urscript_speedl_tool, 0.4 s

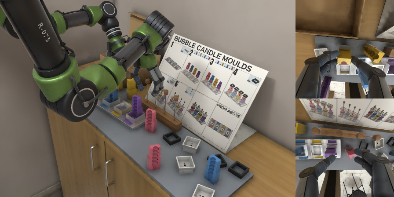R 16 516 871, 15 99 -3, 78 -14 -61, 45, tips 0 -31 145, 12 30 147, -12 31 147. L -112 568 1102, 0 100 0, 65 0 -76, 25, tips 0 21 144, 12 -21 146, -12 -21 146. Base. Camera 678, 2 54 84, 100 -3 0

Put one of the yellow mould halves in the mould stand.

speedl(in_tool([0.023, 0.272, -0.018, -0.66, 0.57, -0.59]), a=5) # right
rq_move(162) # right
set_thumb([0.000, -0.002, 0.003]) # right
set_index([0.000, 0.000, 0.000]) # right
set_middle([0.000, 0.000, 0.000]) # right
speedl(in_tool([-0.077, 0.157, -0.211, 0.00, 0.01, -0.10]), a=5) # left
rq_move(233) # left
set_thumb([0.000, 0.006, 0.003]) # left
set_index([0.000, -0.005, 0.001]) # left
set_middle([0.000, -0.005, 0.001]) # left
set_base([0.000, 0.000, 0.000])
